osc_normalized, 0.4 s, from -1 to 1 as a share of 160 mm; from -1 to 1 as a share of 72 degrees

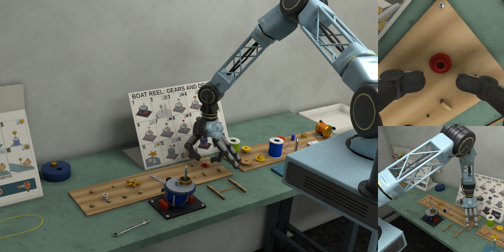R 760 -82 29, -1 1 -100, -80 -59 0, 36, tips 0 -31 158, 30 125 157, 0 28 160, -30 125 157. Base. Camera -475 1153 926, 68 -62 -40, -65 -75 7

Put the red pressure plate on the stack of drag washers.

[0.024, -0.039, -0.054, 0.000, 0.000, 0.000, 0.53, 0.000, 0.000, 0.000, 0.000, 0.000, 0.000, 0.000, 0.000, 0.000, 0.000, 0.000, 0.000, 0.000, 0.000, 0.000]
